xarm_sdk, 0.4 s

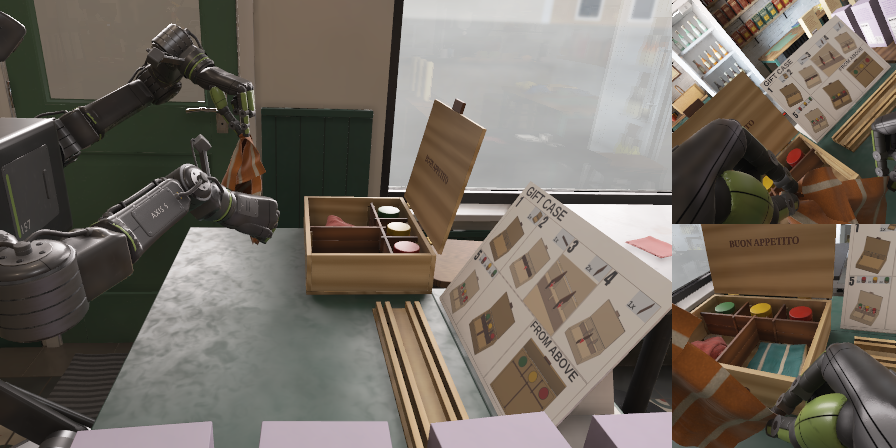R 505 16 959, 1 69 -72, 100 3 4, 0, tips 15 40 126, 17 53 126, 6 45 63, -10 43 56, -22 41 51. L 465 126 1124, 27 -15 -95, -90 32 -30, 0, tips 13 -42 124, 18 -55 127, 6 -45 63, -10 -43 56, -22 -42 51. Base. Camera 573 -899 1347, 8 92 -38, 100 -7 4
right.set_servo_cartesian([505.2, 15.7, 959.0, 176.4, -43.6, 94.4])
right.set_gripper_position(0)
right.move_thumb(15.1, 40.4, 125.7)
right.move_index(17.3, 53.0, 126.1)
right.move_middle(6.3, 44.8, 62.6)
right.move_ring(-9.8, 43.3, 55.8)
right.move_little(-21.7, 41.4, 50.8)
left.set_servo_cartesian([465.2, 126.2, 1123.9, -162.5, -2.5, -110.6])
left.set_gripper_position(0)
left.move_thumb(13.2, -42.1, 124.2)
left.move_index(18.3, -55.3, 126.8)
left.move_middle(6.4, -44.7, 62.7)
left.move_ring(-10.0, -42.9, 55.9)
left.move_little(-21.8, -41.6, 51.1)
base.move(0.0, 0.0, 0.0)

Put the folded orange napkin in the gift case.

right.set_servo_cartesian([473.6, -24.0, 966.4, 176.3, -35.2, 100.5])
right.move_thumb(16.5, 63.1, 117.0)
right.move_index(20.2, 30.8, 116.3)
right.move_middle(6.3, 44.0, 63.2)
right.move_ring(-9.9, 43.6, 55.6)
right.move_little(-21.3, 41.4, 50.8)
left.set_servo_cartesian([443.3, 125.6, 1093.4, -167.3, -1.7, -112.9])
left.move_thumb(16.6, -59.9, 117.0)
left.move_index(19.8, -32.1, 116.8)
left.move_middle(6.4, -43.9, 63.3)
left.move_ring(-10.0, -42.5, 55.9)
left.move_little(-21.4, -41.5, 51.3)
base.move(0.2, 0.0, 0.0)
